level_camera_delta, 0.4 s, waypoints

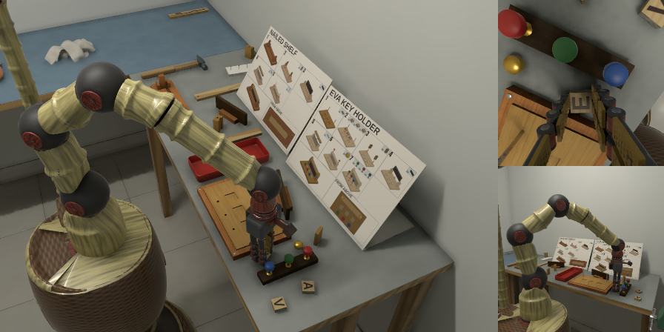R 39 1045 786, 2 100 4, -60 5 -80, 31. Base. Camera 1073, 0 68 74, 100 0 0

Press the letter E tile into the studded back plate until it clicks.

R498469505500503497469 B500500500
